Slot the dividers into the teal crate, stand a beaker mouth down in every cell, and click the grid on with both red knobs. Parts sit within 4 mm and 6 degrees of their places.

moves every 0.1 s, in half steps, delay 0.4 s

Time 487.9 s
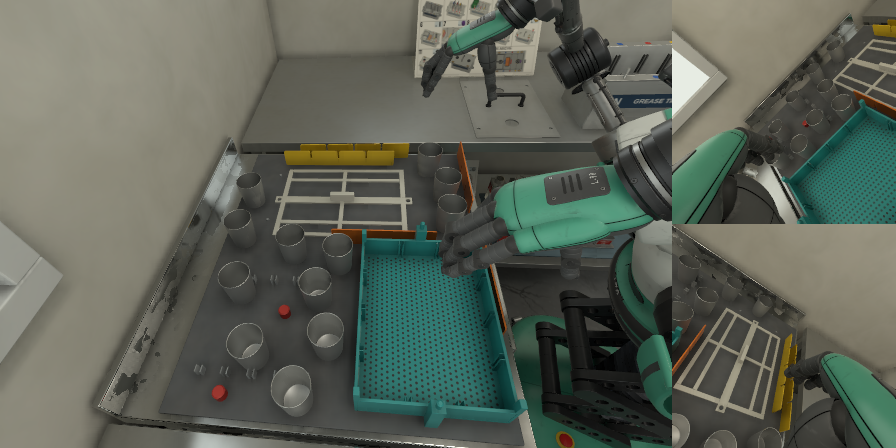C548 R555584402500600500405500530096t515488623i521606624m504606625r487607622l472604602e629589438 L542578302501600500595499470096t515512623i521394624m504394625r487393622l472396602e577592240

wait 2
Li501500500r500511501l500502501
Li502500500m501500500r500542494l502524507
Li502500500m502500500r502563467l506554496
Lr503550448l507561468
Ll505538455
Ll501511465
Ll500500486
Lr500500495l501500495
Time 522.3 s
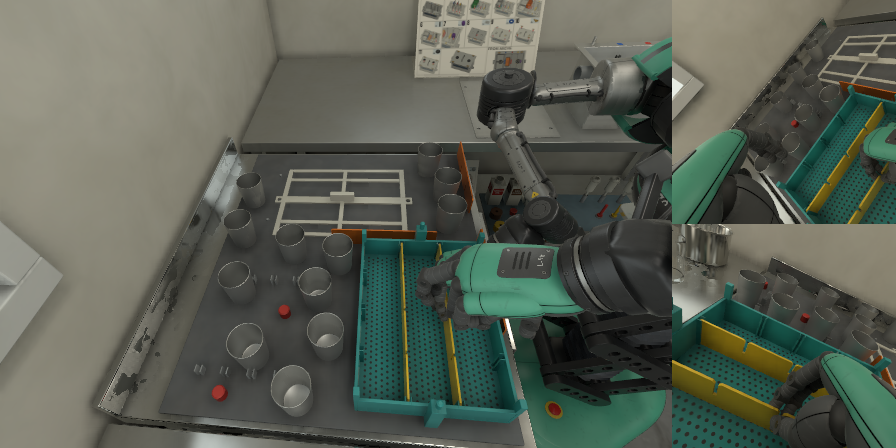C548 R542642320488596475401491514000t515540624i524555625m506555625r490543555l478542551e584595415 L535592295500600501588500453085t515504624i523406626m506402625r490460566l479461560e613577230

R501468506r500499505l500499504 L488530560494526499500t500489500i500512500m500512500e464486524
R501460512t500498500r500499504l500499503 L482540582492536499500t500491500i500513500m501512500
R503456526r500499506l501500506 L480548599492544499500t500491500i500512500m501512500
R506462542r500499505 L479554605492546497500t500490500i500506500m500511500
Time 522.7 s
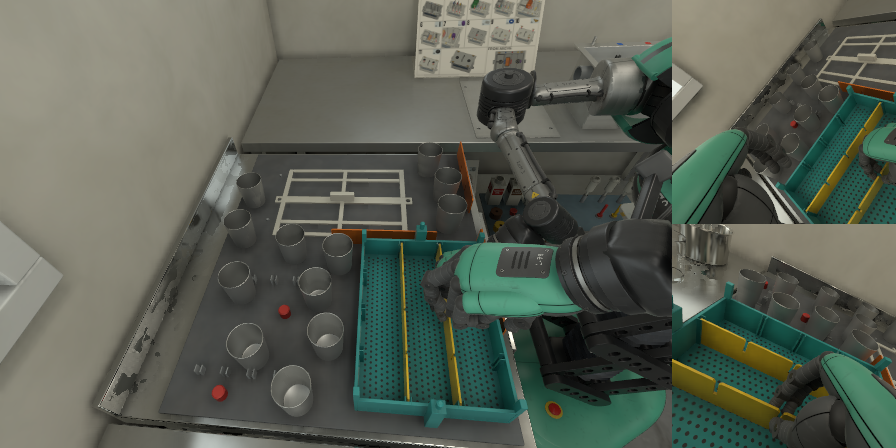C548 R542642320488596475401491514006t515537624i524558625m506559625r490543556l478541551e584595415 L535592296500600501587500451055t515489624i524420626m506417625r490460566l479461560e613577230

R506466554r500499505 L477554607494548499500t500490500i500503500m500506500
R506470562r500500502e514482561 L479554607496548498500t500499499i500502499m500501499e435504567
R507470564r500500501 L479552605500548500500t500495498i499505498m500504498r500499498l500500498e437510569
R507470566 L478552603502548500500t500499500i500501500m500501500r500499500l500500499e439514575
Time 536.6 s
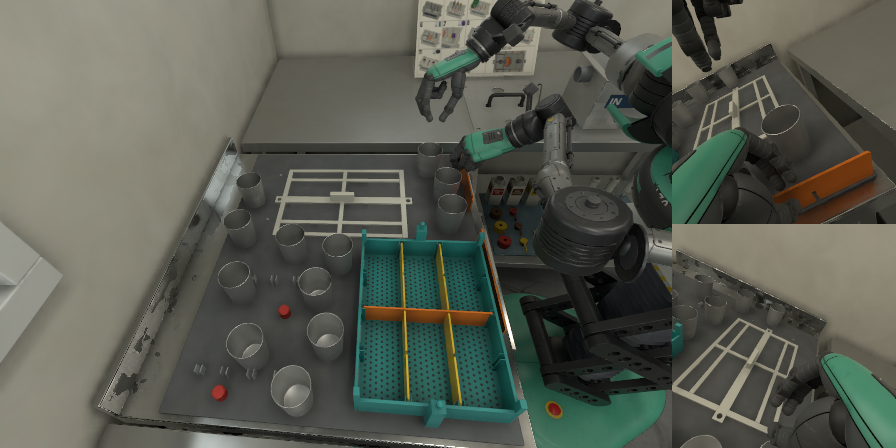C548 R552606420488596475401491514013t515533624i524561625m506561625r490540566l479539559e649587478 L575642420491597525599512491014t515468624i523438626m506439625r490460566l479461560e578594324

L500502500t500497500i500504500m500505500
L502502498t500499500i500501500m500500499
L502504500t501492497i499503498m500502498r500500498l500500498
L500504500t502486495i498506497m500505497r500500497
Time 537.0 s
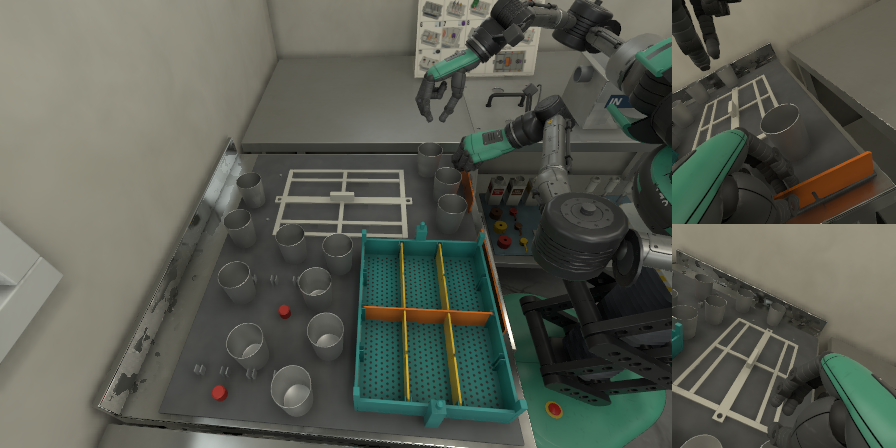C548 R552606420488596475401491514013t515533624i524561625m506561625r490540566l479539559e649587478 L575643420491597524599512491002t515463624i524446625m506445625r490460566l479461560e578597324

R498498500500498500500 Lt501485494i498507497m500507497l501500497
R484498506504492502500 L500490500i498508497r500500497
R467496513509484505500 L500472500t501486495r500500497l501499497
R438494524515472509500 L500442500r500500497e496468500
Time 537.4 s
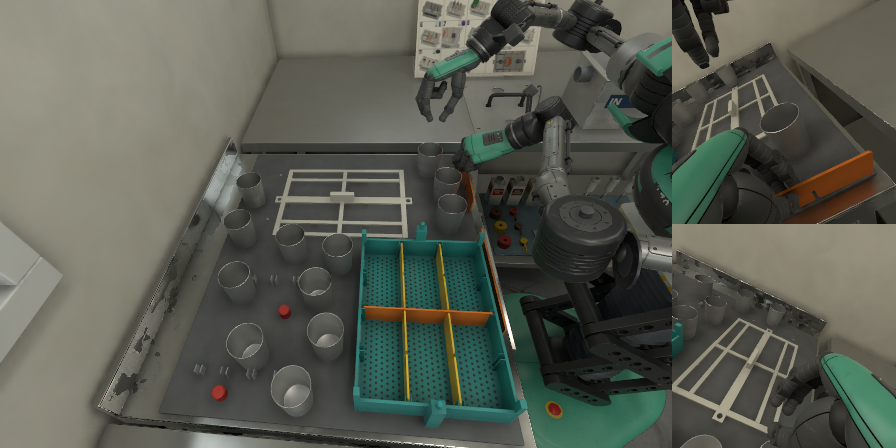C548 R552606420488596475401491514013t515533624i524561625m506561625r490540566l479539559e649586478 L575644420491597525599512491000t515461624i524447625m506447624r490460565l479461559e579599324

R415492533519460512500 L498424496500498500500r500500497l500500498e496448500
R399490538524454514500 L492418485500492500500r500500497l500500498e496432496
R398490541524452516500 L483428470500482498500e495422486
R411494535522458514500e436498480 L468446443498466496500r499499497l500499498e495416474
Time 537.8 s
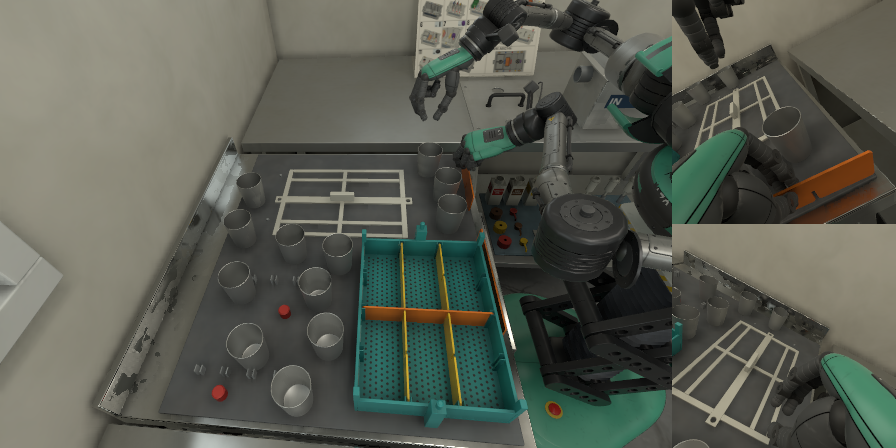C548 R547606422488597478401489506013t515533624i524561625m506561625r490540566l479539559e647587477 L575640420491597524599512490000t515461623i523448625m507447625r490460562l479461555e579598324

R432494527515468511500 L454462420497454494500e496418464
R461494516511482507500 L446472403497444494500e496438458
R484498506 L443480397497440494500r500499499l500499499e495454456
L443482395497438494500e498460458
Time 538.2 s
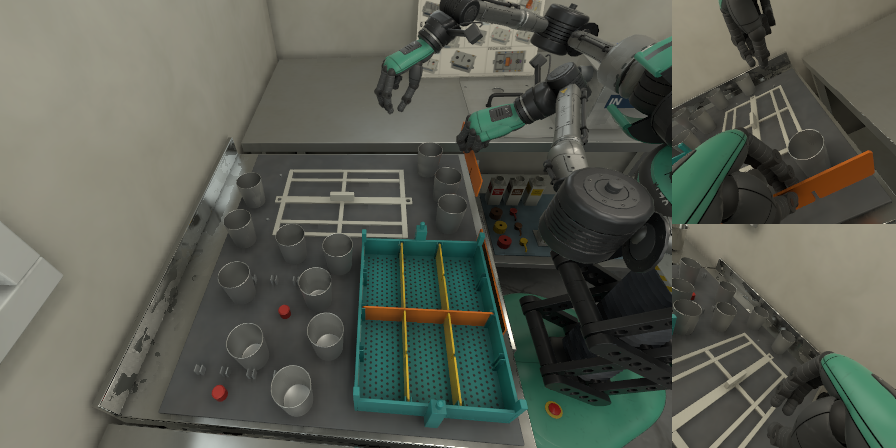C548 R528604430485598488405482473013t515533624i524561625m506561625r490540566l479539559e634587475 L573625416490597524599511499000t515461624i523448625m507447625r491460559l479460553e577586323

L441482395498438496500e501454456
Re500504500 L441482395498438498500r500498499e510442457
R500498500 L439482396498438500500e518432462
L439482394496438500500e523432467
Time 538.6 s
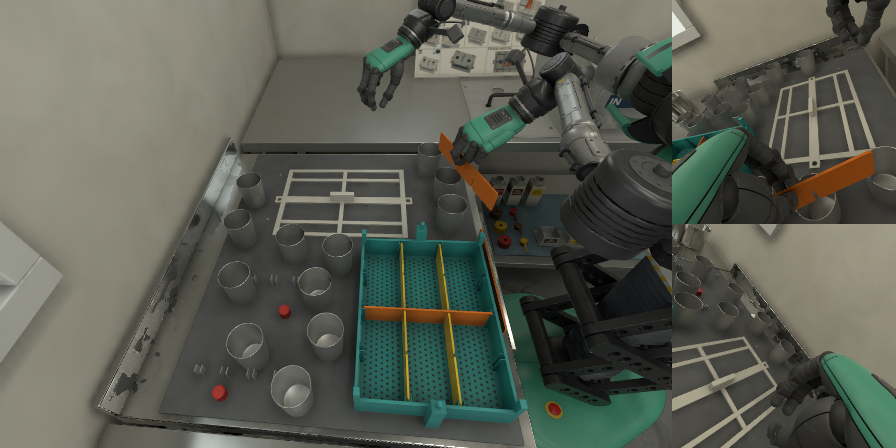C548 R521604433483598493410481461013t515533624i524561625m506561625r490540566l479539559e627587472 L563620399486597519595508531000t515461624i523448625m507447625r490459557l479459552e576573315

L439482394496438500500e521446472
L441480395496438502500e520456476
L441484397496438504500e518466482
L442484401494440505500e511480485
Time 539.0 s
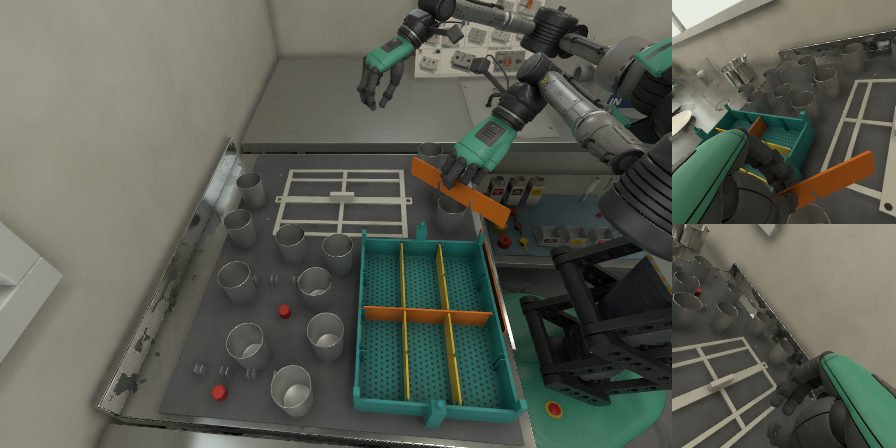C548 R521604433482598493410481461013t515533624i524561625m506561625r490540566l479539559e627587472 L550616376480597511570507571000t515461624i523448625m507447625r490457556l478459551e578561306

L446492409494446505500e501496488
L460516428496458504500
L473540451496470504500
L485556475
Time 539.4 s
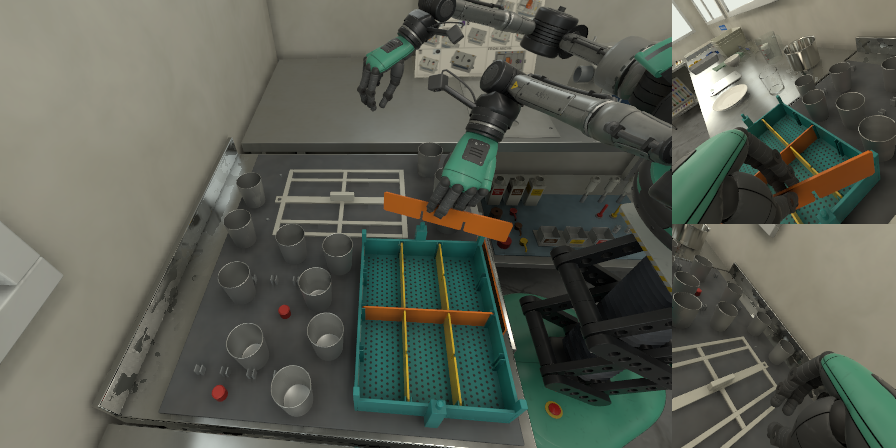C548 R521604433482598493410481461013t515533624i524561625m506561625r490540566l479539559e627587472 L538613355476597499534509593000t515461624i523448625m507447625r490457556l478459551e582552301

L495554492498494500500
L500538500500500500500
L502518502
hold
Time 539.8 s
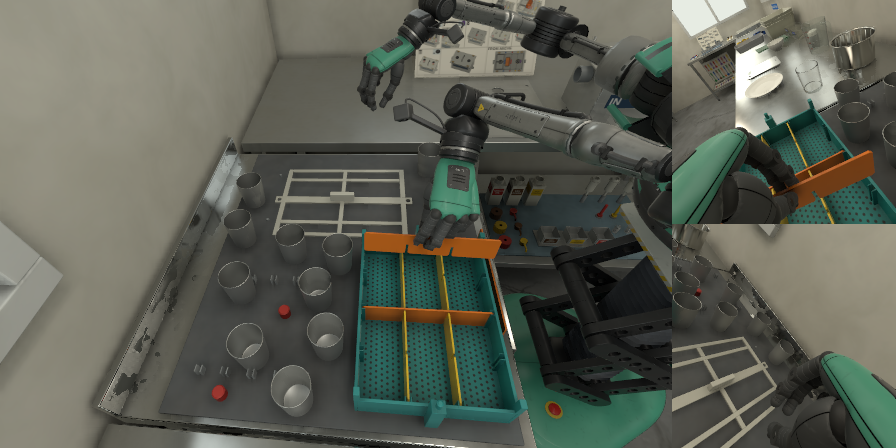C548 R521604433482598493410481461013t515533624i524561625m506561625r490540566l479539559e627587472 L531617341475596490508512599000t515461624i523448625m507447625r490457556l478459551e581553298

hold
hold
L502510498504498504500
L502520496507498505500
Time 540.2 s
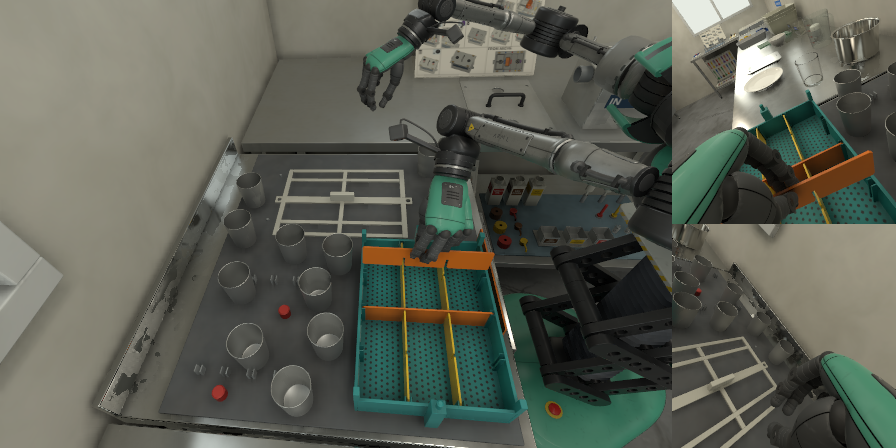C548 R521604433482598493410481461013t515533624i524561625m506561625r490540566l479539559e627587472 L531624341475596490507513599000t515461624i523448625m507447625r490457556l478459551e579557299

L502524496505498506500
L502520498
L504514500
L506508499
L504506500502500496500
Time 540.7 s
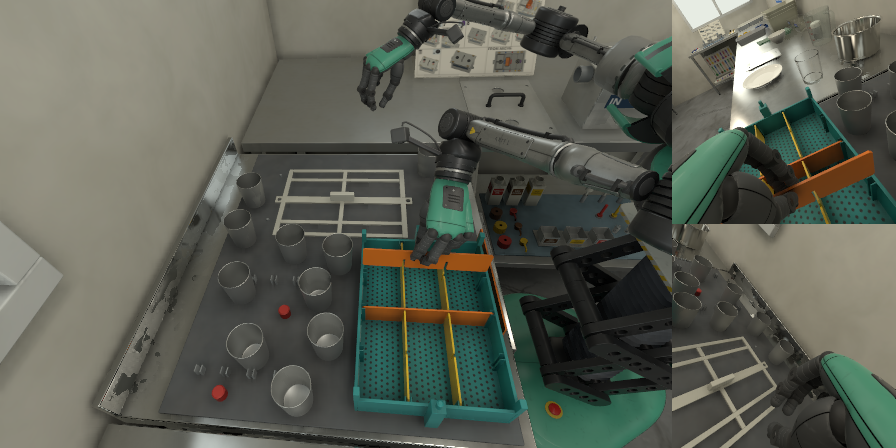C548 R521604433482598493410481461013t515533624i524561625m506561625r490540566l479539559e627587472 L531626341473596492506510599000t515461624i523448625m507447625r490457556l478459551e579558297

L500510498501500492500
L498514498499500492500
L498516500
L498512500500500498500e499502510
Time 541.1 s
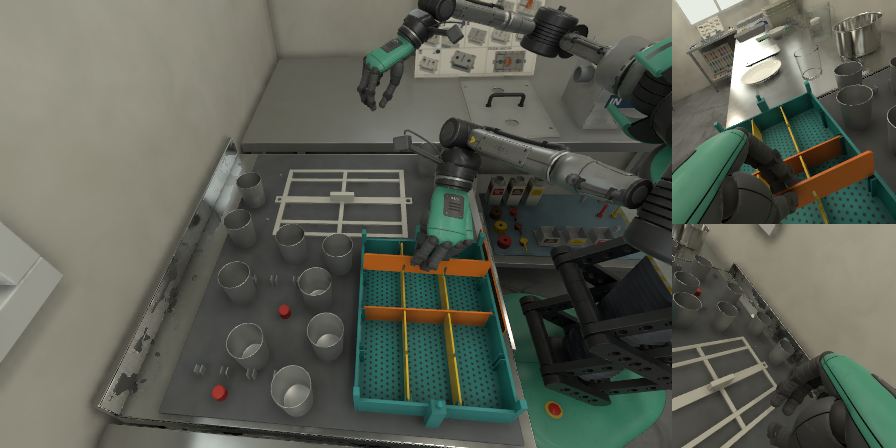C548 R521604433482598493410481461013t515533624i524561625m506561625r490540566l479539559e627587472 L531629340472596492506510599000t515461624i523448625m507447625r490457556l478459551e578559297

L500506500
hold
hold
hold
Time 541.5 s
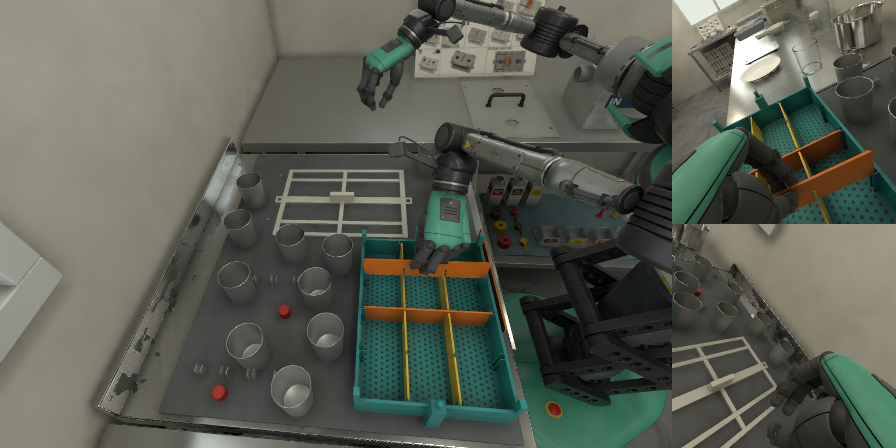C548 R520604433482598493410481461013t515533624i524561625m506561625r490540566l479539559e627587472 L531632340476597492506510599000t515461624i523448625m507447625r490457556l478459551e577561298

L500512500
L500524500
L500534500
L500534500
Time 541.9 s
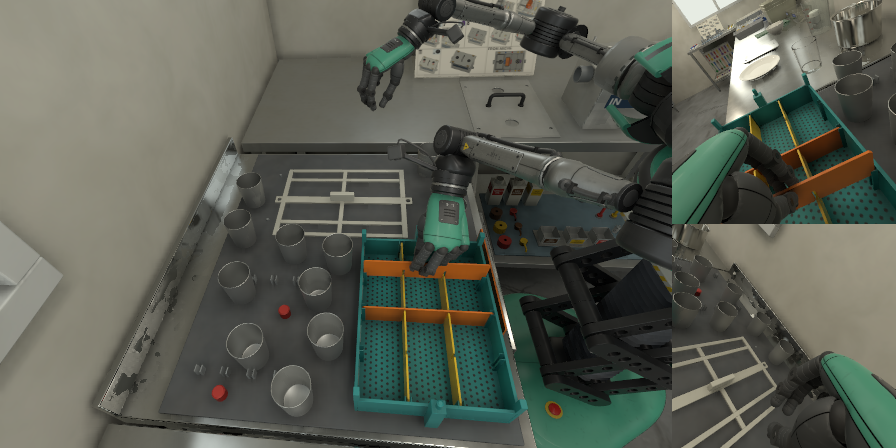C548 R521604433482598493410481461013t515533624i524561625m506561625r490540566l479539559e627587472 L531633340477597492506509599000t515461624i523448625m507447625r490457556l478459551e577561298

L500530500
L500520500
hold
hold
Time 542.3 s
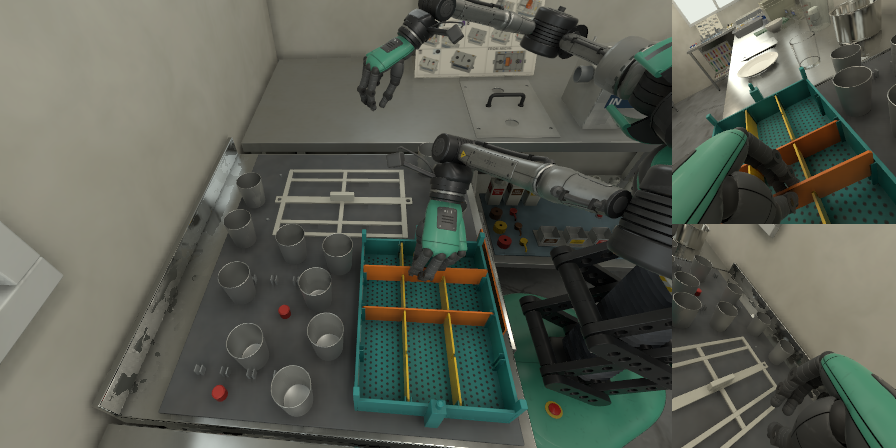C548 R521604433482598493410481461013t515533624i524561625m506561625r490540566l479539559e627587472 L531638340477597492506509599000t515461624i523448625m507447625r490457556l478459551e577563299

hold
hold
hold
Rt500501500 L500500500t501493498i499504499m499503499
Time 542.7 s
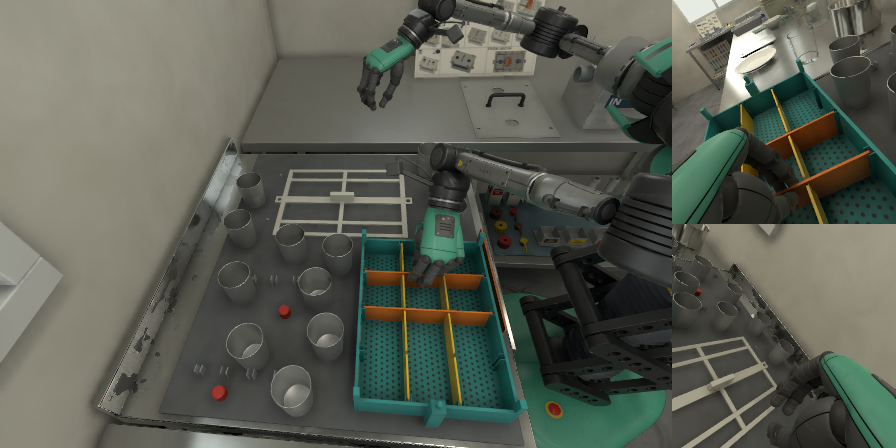C548 R521604433482598493410481461013t515533624i524561625m506561625r490540566l479539559e627587472 L531641340477597492506509599000t515461624i523448625m507447625r490457556l478459551e576566299

Rt501506498i499497499m500498499r500500499 L500502500t501500500i500501500m500501500
Rt500502500i500498500m501498500r500500501 Lt500501500i500499500m500499500
Rt500503500i500499500m500499500r499500500 Lt500501500i500498500m500498500
Rt501507498i499497499m500497499r500500498l500500498 Lt500502500i500497500m500497500
R502500498t500499500i500499500m500499500r500500501l500500501 Lt500502500i500497500m500497500
R507504485500502502500t500502500i500499500m500498500r500500501l500500501 L502490500t500505500i500494500m500494500r500502504l500500502
R515508466498504504500t500506498i500497499m500497499r500500498l500500499 L502478500t500503500r500501503l500501503
R528514437499506506500t500497501i500500501m500500501r500500501l500499500 L498462496498506500500i500496500r500502507l501502506
R537520414499510508500r500500501l500500501 L493454491498514498500t500501500r500500504
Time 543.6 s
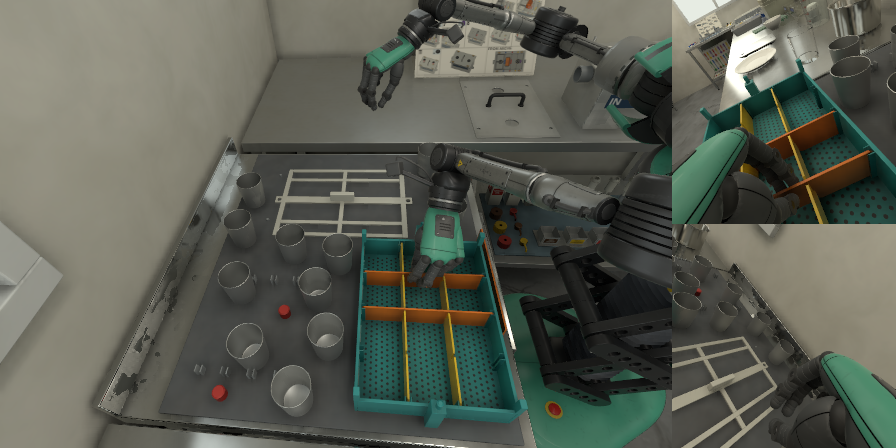C548 R521604433482598493410481461006t515538623i523559625m506559625r490540565l479539559e627587472 L531642340477597492506509599003t515463624i524445626m507445625r490457556l478459551e576566299

R544524397499512512500m500502501e515498507 L488454483496526498500r500500504l500500503e511464475
R547524391497514512500 L484458478494534499500r500500502l500500502e517460468
R549524388497514512500 L481464474492542499500r500500502l500500502
R549528388497514512500 L477466472492546499500
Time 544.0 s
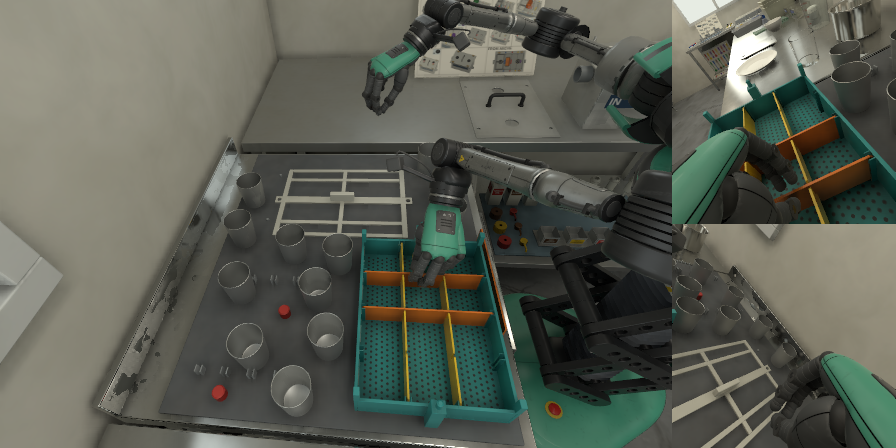C548 R523605427480598493409478464000t515542622i523556625m506556624r490540565l479539558e629588473 L531638340477597492507510599012t515467624i524440625m507439625r490458560l478460554e576564299

R547528389497514512500 L477466470492548499500r500501501
R547528389497514510500 L477466470492548497500r500501501
R547528391497514510500 L477468470492546497500
R547526391497514512500e416516446 L477468472492546499500
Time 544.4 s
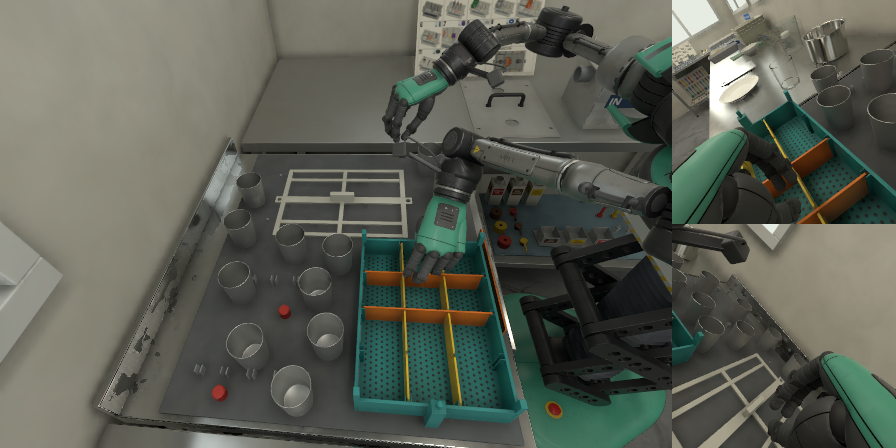C548 R532610406471595494409470472008t515535624i523558626m506558625r490540566l478539560e630588473 L528630336476597494529513595013t515467624i524439625m507439625r490459564l478461558e579557292

R547526391497514512500e406516427 L477466472492546499500r500500501
R547524389499514512500e398518410 L477466472492548499500
R547526389499514512500e400524392 L477468470492548499500
R545526389499514512500e407526375 L477468470492548499500
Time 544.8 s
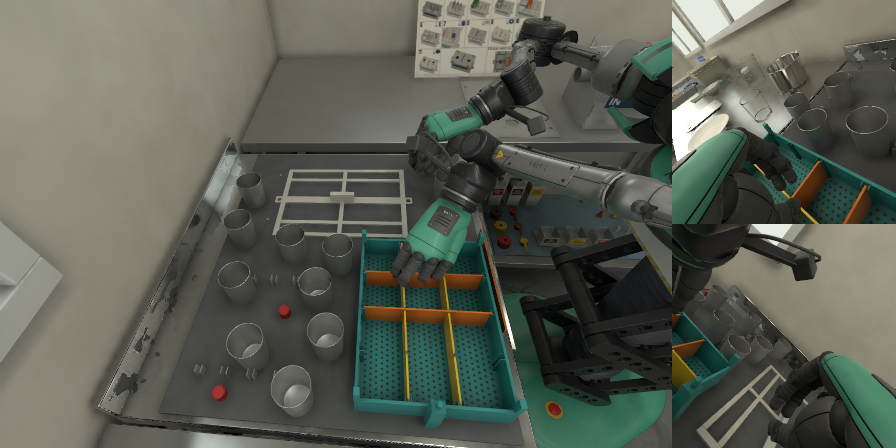C548 R541616384463593496409462482008t515535624i523558626m506558625r490540566l478539560e619592468 L523623330477597496558517579013t515467624i524439625m507439625r490460565l479461559e583552280

R545526389497516512500e419526362 L477464470492546499500e527520429
R547528391497514512500e435524354 L477468472492546497500
R540524403499512510500 L479470474494540499500
R534522420501510508500e470508386 L484476480494534499500
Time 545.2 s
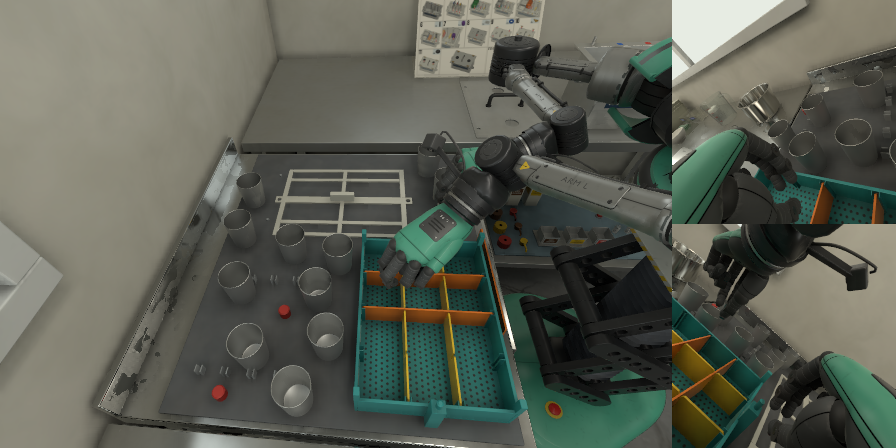C548 R551621362454589498412454491008t515535624i523558626m506558625r490540566l478539560e599596451 L518617325477597498581520555013t515467624i524439625m507439625r490460566l479461559e589551267

R531516428499508506500e475440392 L486478483496530498500
R533520426499508506500e483382377 L484476482494534499500
R532526424499510508500e502374361 L481472476494538499500
R528528439501508506500e514424386 L486474477496532500500
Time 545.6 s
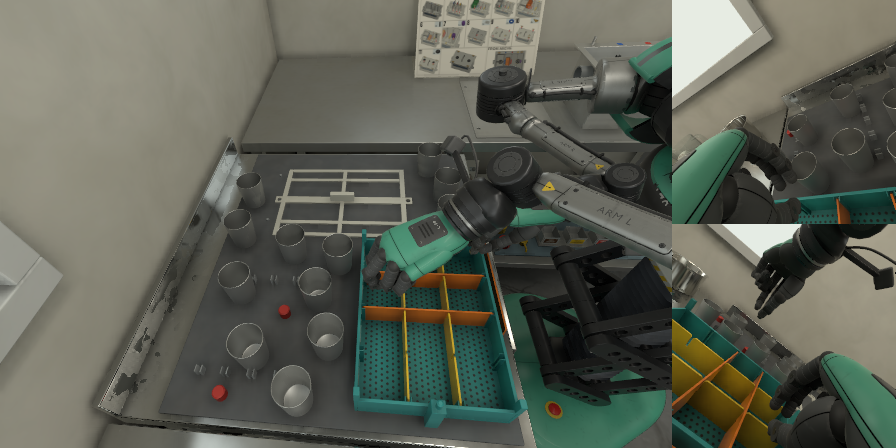C548 R559626340447585502415447501008t515535624i523558626m506558625r490540566l478539560e586600423 L513611319478598500594521526013t515467624i524439625m507439625r490460566l479461559e594554255

R518524460498506504500e513470428 L488482483498524500500
R508514483e507494467 L493490495498514500500
hold
hold
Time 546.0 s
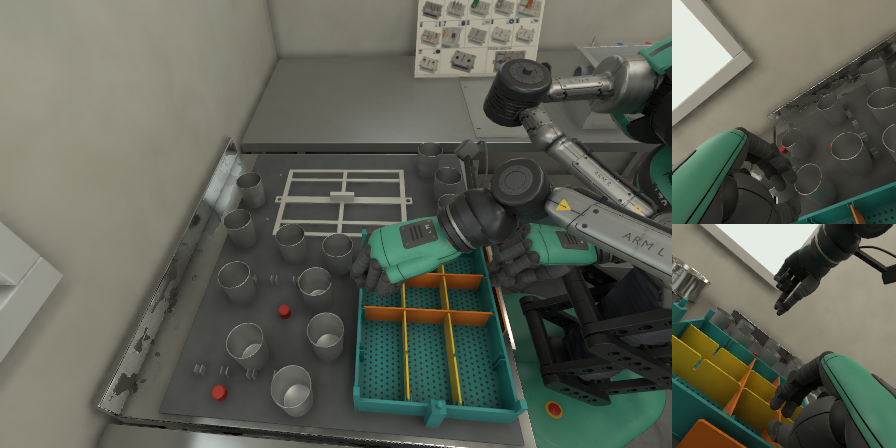C548 R565630326442582505419442506008t515535624i523558626m506558625r490540566l478539560e583584399 L510606316480598501598520502013t515467624i524439625m507439625r490460566l479461559e598556249

hold
L502500500
hold
hold
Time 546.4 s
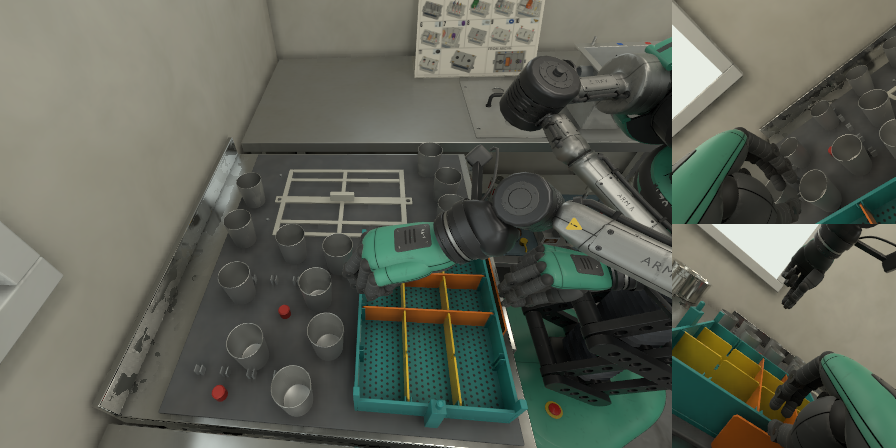C548 R568634320441580506420440509008t515535624i523558626m506558625r490540566l478539560e585580389 L508603313480598502598520491013t515467624i524439625m507439625r490460566l479461559e600558246

L500502502
hold
R500500500
hold
hold
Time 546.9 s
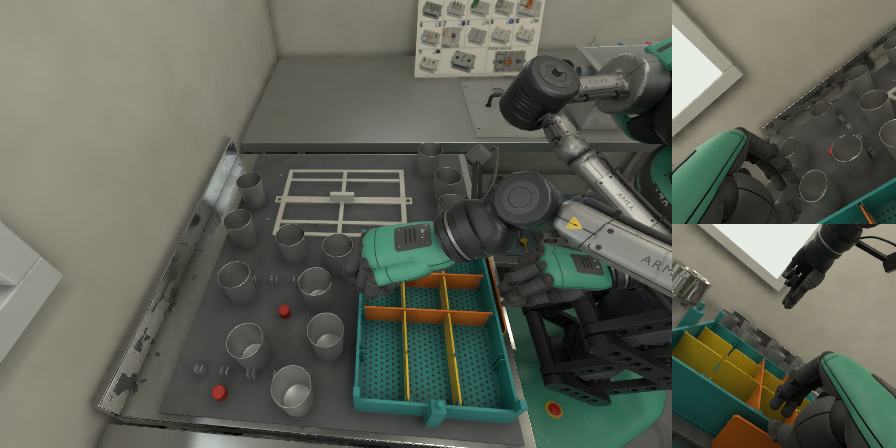C548 R568634320441581506420441509008t515535624i523558626m506558625r490540566l478539560e585580389 L509603313480598502598520491013t515467624i524439625m507439625r490460566l479461559e600558246

hold
R500520502
R500538502
R502540502e498532496
R502526500e498526500
R500514500
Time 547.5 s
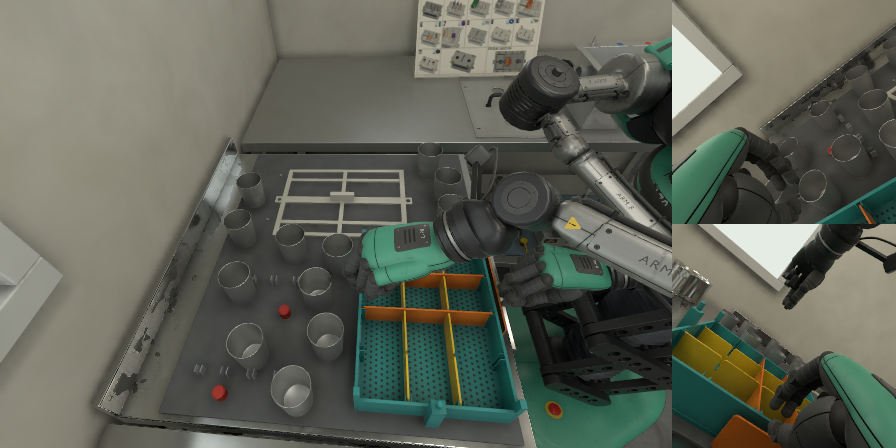C548 R568634320441581506420441509008t515535624i523558626m506558625r490540566l478539560e585580389 L509604313480598502598520491013t515467624i524439625m507439625r490460566l479461559e600558246

hold
Ri500500499
L500500500
hold
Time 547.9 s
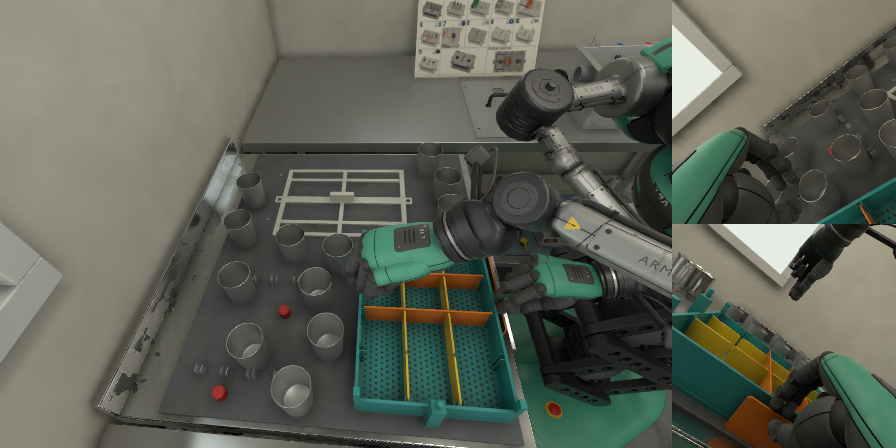C548 R568641321441581506420441509008t515535624i523558626m506558625r490540566l478539560e585585389 L508604313480598502598520491013t515467624i524439625m507439625r490460566l479461559e599558246

R502500500
R504502500502500498500
R506502499e500494498
Re502492496
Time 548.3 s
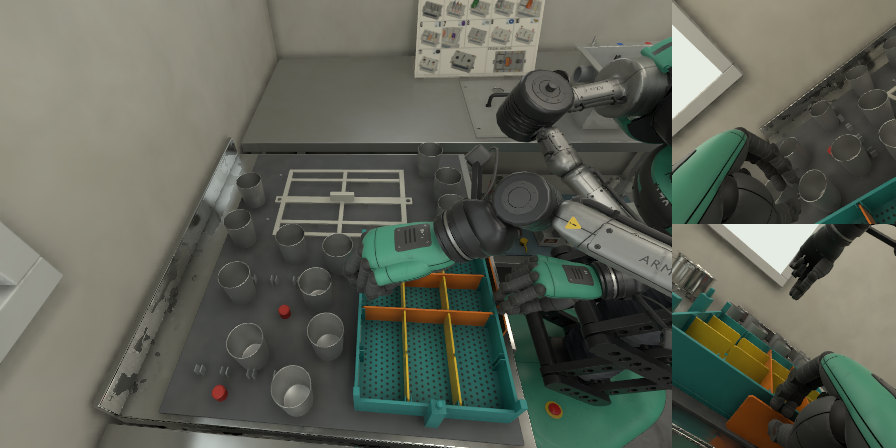C548 R568641321441580506420441509008t515535624i523558625m506558625r490540566l478539560e585586388 L509604313480598502598520491013t515467624i524439625m507439625r490460566l479461559e600558246

hold
hold
hold
hold
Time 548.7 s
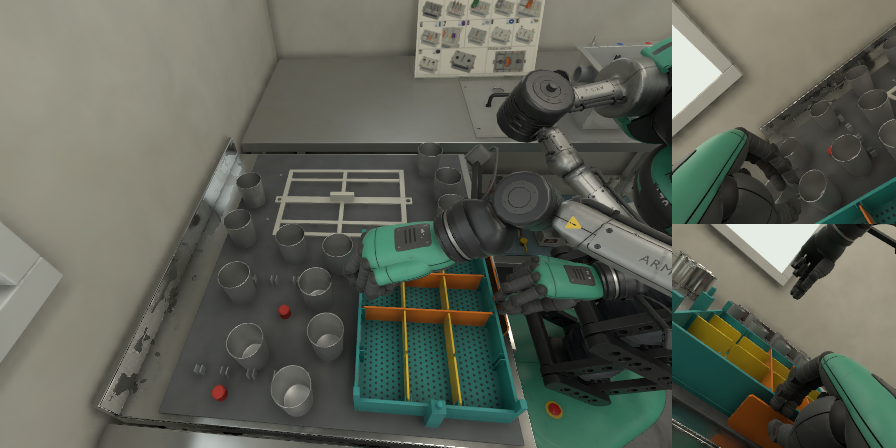C548 R569641321442581506420441508008t515535624i524559625m506558625r490540566l478539560e585585388 L509604314480598502598520491013t515467624i524439625m507439625r490460566l479461559e600558246

hold
hold
R506504499e503494490
R512510499498500502500e504490483
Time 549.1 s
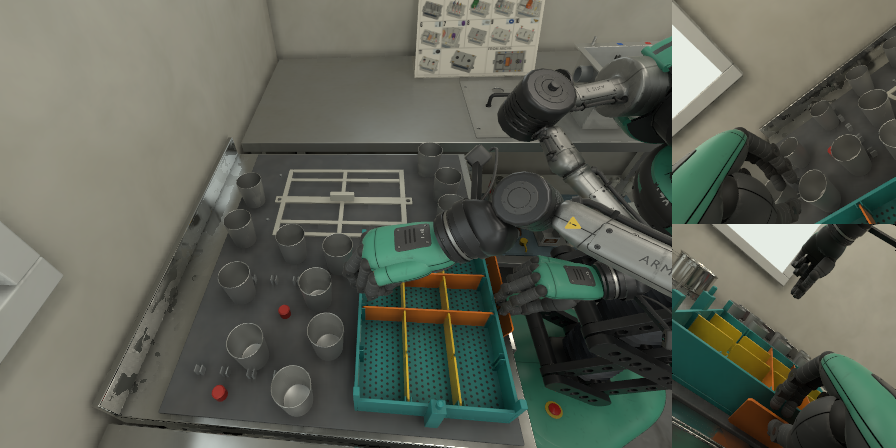C548 R569641321442581506419441508008t515535624i523558625m506558625r490540566l478539560e585585388 L509604313480598502598520491013t515467624i524439625m507439625r490460566l479461559e600558246

R510510499
hold
hold
hold
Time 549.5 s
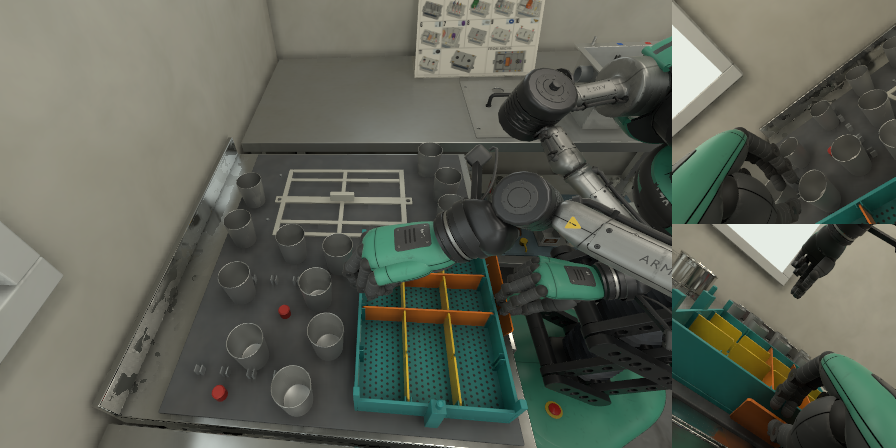C548 R569642320442581506420441508008t515535624i523558625m506558625r490540566l478539560e585584387 L509604314480598502598520491013t515467624i524439625m507439625r490460566l479461559e600558246

Le494512499
Le489532491
Le483552488
L500498500e481556490
Le481554494
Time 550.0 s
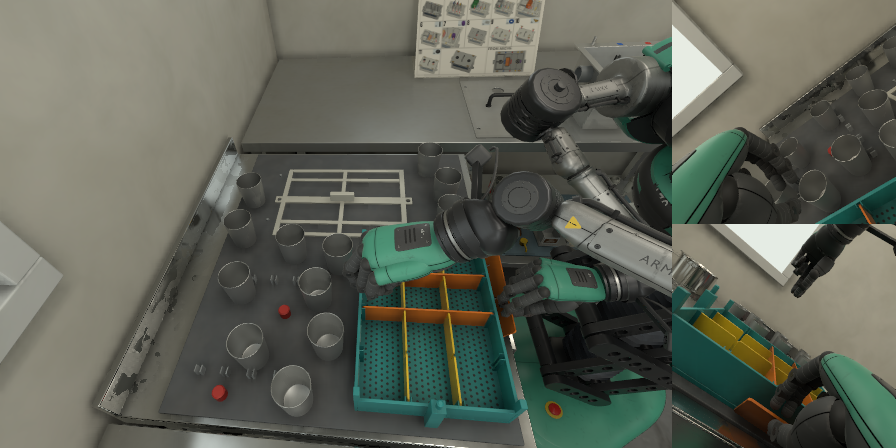C548 R570643320441580506420441509008t515535624i523558625m506558625r490540566l478539560e586584386 L509604314480598502598520491013t515467624i524439625m507439625r490460566l479461559e600558246

R502498500 Le483550496
Re500502498 Le486554497
Le484552502
Le484554504
